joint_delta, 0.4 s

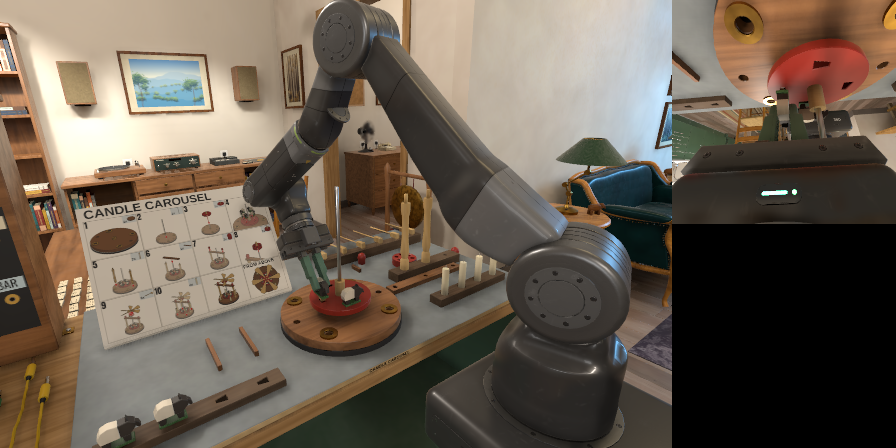R joints -20 52 74 12 90 15, 474 126 971, -62 -1 -79, 1 -100 0, 14. Torso joints 531. Base. Camera -129 443 1319, 82 -49 -31, -53 -85 -4

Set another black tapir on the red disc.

R500513501500486497487 B500500500
